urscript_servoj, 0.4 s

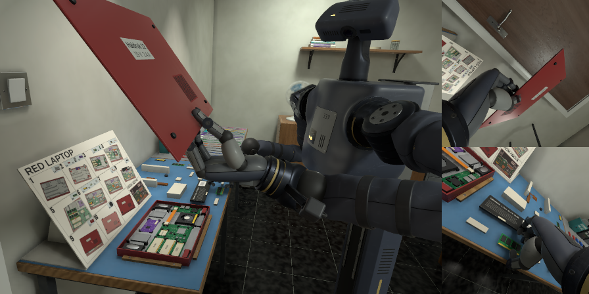R joints -28 33 5 136 9 -71 37, 364 -324 21, 5 -1 -100, 97 -25 5, 24, tips 16 19 106, 16 74 107, 6 44 75, -10 40 66, -22 39 60. L joints 47 90 -67 139 -55 -55 -61, 482 321 443, 49 -14 86, -86 3 50, 0, tips 15 -41 124, 21 -53 125, 2 -51 125, -12 -48 117, -28 -53 108. Torso joints 707. Base. Camera 486 723 522, -11 -95 -29, -99 10 4
servoj([-0.4828, 0.5799, 0.0865, 2.3728, 0.1628, -1.2383, 0.6377]) # right
rq_move(190) # right
set_thumb([0.016, 0.019, 0.106]) # right
set_index([0.016, 0.074, 0.107]) # right
set_middle([0.006, 0.044, 0.075]) # right
set_ring([-0.010, 0.040, 0.066]) # right
set_little([-0.022, 0.039, 0.060]) # right
servoj([0.8284, 1.5791, -1.1642, 2.4287, -0.9531, -0.9538, -1.0561]) # left
rq_move(255) # left
set_thumb([0.015, -0.041, 0.124]) # left
set_index([0.021, -0.053, 0.125]) # left
set_middle([0.002, -0.051, 0.125]) # left
set_ring([-0.012, -0.048, 0.117]) # left
set_little([-0.028, -0.053, 0.108]) # left
set_torso([0.707])
set_base([0.000, 0.000, 0.0000])

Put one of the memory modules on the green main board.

servoj([-0.4987, 0.5603, 0.0686, 2.3354, 0.1327, -1.1866, 0.6351]) # right
set_index([0.017, 0.073, 0.107]) # right
set_middle([0.006, 0.044, 0.074]) # right
set_little([-0.021, 0.039, 0.060]) # right
servoj([0.8285, 1.5780, -1.1638, 2.4283, -0.9543, -0.9548, -1.0562]) # left
set_thumb([0.019, -0.079, 0.101]) # left
set_index([0.019, -0.030, 0.112]) # left
set_middle([0.005, -0.039, 0.119]) # left
set_ring([-0.011, -0.046, 0.116]) # left
set_base([0.000, 0.000, -0.0001])
